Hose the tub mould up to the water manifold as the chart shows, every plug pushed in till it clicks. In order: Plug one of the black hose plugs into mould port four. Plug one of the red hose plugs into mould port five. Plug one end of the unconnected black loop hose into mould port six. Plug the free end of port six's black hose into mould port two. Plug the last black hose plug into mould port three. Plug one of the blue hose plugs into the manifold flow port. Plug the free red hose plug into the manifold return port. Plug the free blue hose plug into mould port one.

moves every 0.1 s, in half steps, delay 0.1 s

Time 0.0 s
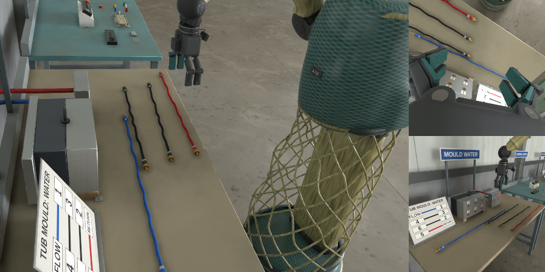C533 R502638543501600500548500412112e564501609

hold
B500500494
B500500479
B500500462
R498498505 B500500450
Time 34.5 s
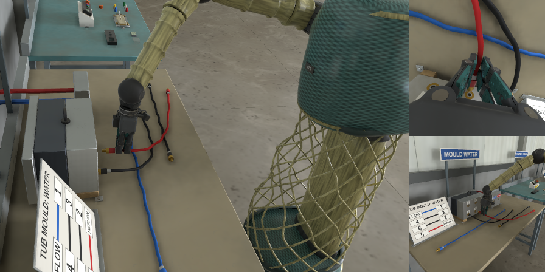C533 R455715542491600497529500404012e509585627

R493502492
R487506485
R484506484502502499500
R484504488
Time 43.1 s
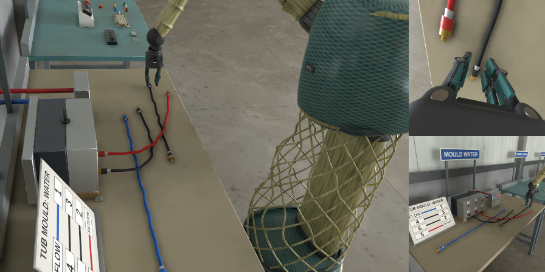C533 R463719696497600508403499476032e525559711

R494526494
R494536494500498500500
R495536496e485532497
R502530499e488526500
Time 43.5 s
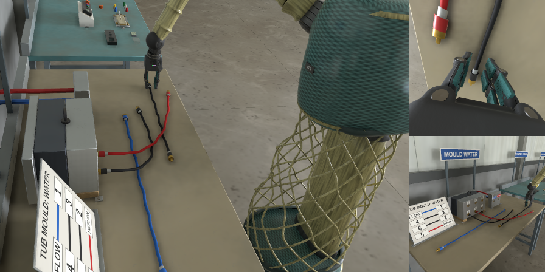C533 R462725695497600508403499475032e521564708

R502518499500500500500e492518498
R501508497
hold
hold
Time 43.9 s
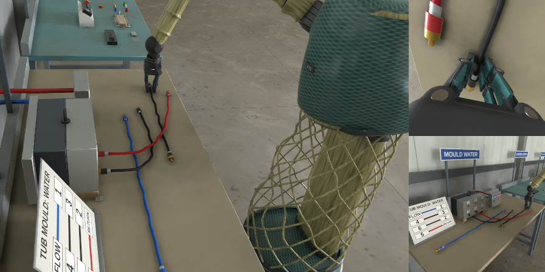C533 R462728695497600508403500475022e521566709

hold
hold
R501504497501500502478
hold
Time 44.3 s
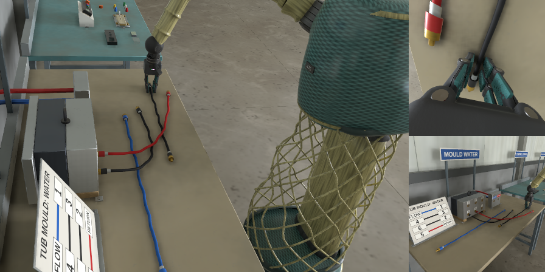C533 R462728695497600508403500475022e521566708

hold
hold
hold
hold
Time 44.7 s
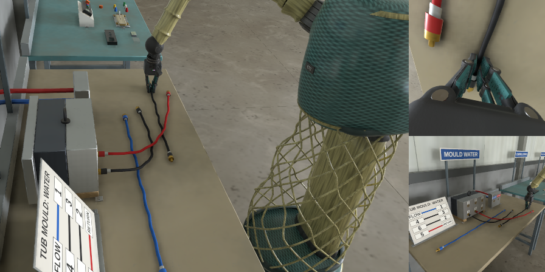C533 R462728695497600509403499475012e520566707

R500488500
R500468496
R500444479500494500500
R502434460500488500500e518454495
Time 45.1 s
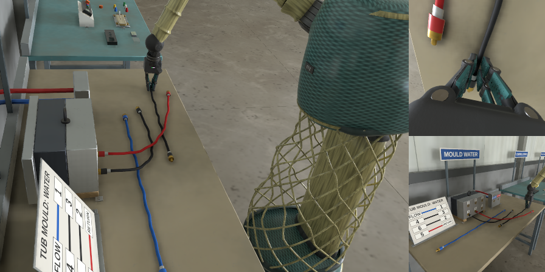C533 R462722693496600508404499473012e523561708

R501448433502478499500e509466483
R498472416502468499500
R496488408502464499500
R497494405500464500500
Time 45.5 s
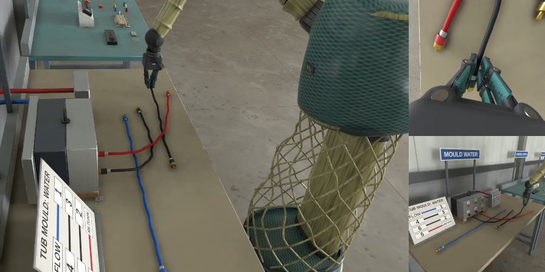C533 R461715676495600508412499453012e522555700

R499496404500466500500e483502459
R501494405500466500500
R500494406500464500500
R497496405500464500500e486506460
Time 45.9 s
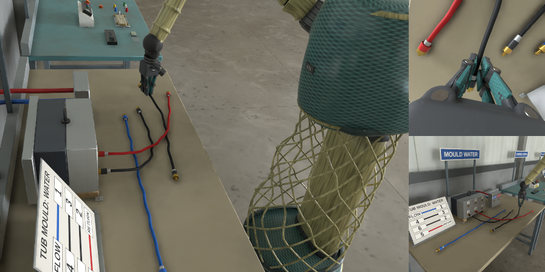C533 R461714655493600507428500431012e519555689

R497498405500466500500
R498496407498466501500
R499494404498464501500e487510461
R499496404500464500500e486516464
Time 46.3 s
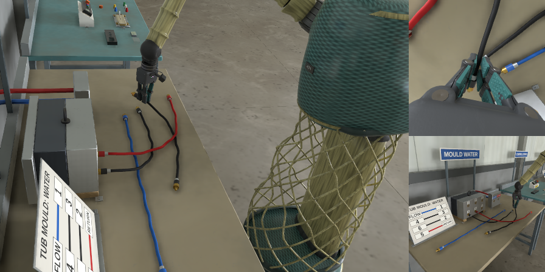C533 R460713634491600505449500414012e516557680

R498498407500464500500e486516460
R498496407500466500500e488516459
R500496406500466500500
R500496406500464500500
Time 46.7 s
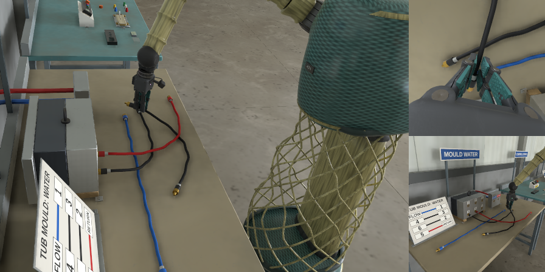C533 R460713614491600503473500404012e513560670

R499494404498464501500e488520459
R500496406498466501500e488524463
R498496407500466500500e489526460
R497498405500464500500e490528458
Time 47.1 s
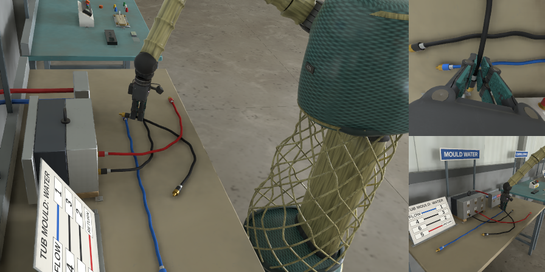C533 R459712593491600500501501400012e510566661

R494496404498464501500e490528455
R492498408500466500500e490532455
R479502418500474500500e489540453
R466508432498482501500e489546460
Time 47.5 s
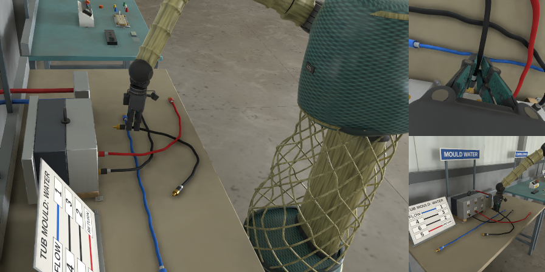C533 R456712573491600498525501403012e508573650

R464512456e491540473
R468510477499498503500e495530482
R473506490e496522493
R480504493e496518493
